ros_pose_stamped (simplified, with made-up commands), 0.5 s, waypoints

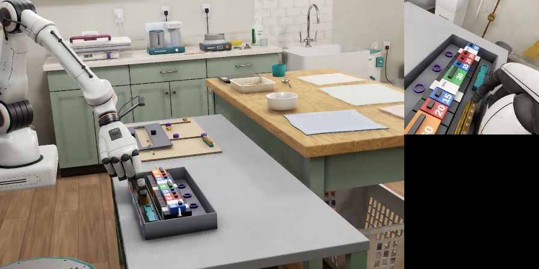R 454 -437 56, 24 5 -97, 3 -100 -4, 57, tips 21 14 177, 22 122 178, 9 64 89, -14 61 80, -31 59 73. Base. Camera 339 -1883 605, 20 94 -27, 97 -23 -5
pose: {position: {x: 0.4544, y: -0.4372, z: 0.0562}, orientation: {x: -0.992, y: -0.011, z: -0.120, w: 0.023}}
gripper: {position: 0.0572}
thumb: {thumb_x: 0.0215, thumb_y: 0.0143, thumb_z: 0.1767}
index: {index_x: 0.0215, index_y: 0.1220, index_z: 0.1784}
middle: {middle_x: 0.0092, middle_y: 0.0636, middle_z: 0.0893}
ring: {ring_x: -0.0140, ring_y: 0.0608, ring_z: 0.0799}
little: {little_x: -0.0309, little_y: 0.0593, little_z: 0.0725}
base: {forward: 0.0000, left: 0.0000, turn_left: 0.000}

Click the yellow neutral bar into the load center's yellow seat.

pose: {position: {x: 0.4524, y: -0.4356, z: 0.0544}, orientation: {x: -0.993, y: -0.009, z: -0.118, w: 0.004}}
gripper: {position: 0.0420}
thumb: {thumb_x: 0.0223, thumb_y: 0.0301, thumb_z: 0.1758}
index: {index_x: 0.0225, index_y: 0.1069, index_z: 0.1782}
middle: {middle_x: 0.0093, middle_y: 0.0629, middle_z: 0.0900}
ring: {ring_x: -0.0141, ring_y: 0.0608, ring_z: 0.0798}
little: {little_x: -0.0304, little_y: 0.0592, little_z: 0.0725}
